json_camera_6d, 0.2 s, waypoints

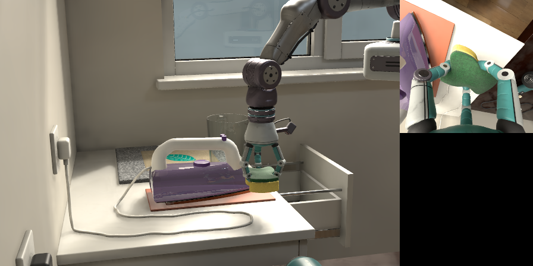R 137 96 1135, 2 97 22, 5 22 -97, 40, tips 0 -29 122, 22 13 122, -22 13 123. Camera 1232, -2 -97 -22
{"arm": {"position": [0.137, 0.096, 1.135], "rotation": [0.999, -0.028, 0.046, 0.051, 0.221, -0.974], "gripper": 0.040, "thumb": [0.000, -0.029, 0.122], "index": [0.022, 0.013, 0.122], "middle": [-0.022, 0.013, 0.123]}}

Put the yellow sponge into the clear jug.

{"arm": {"position": [0.132, 0.036, 1.141], "rotation": [0.995, -0.005, -0.100, -0.096, 0.232, -0.968], "gripper": 0.024, "thumb": [0.000, -0.020, 0.120], "index": [0.010, 0.006, 0.118], "middle": [-0.009, 0.005, 0.118]}}
